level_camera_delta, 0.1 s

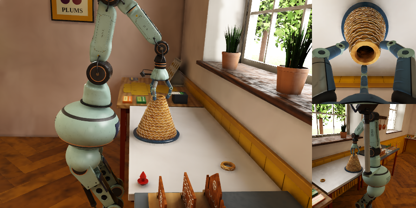R 30 337 1326, -1 100 0, 42 0 91, 80, tips 0 -48 147, 42 24 147, -41 24 146. Base. Camera 1359, 1 28 96, 100 -5 0

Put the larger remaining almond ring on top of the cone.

R502484498500500500499t500499500i499499500m500500500 B500500500
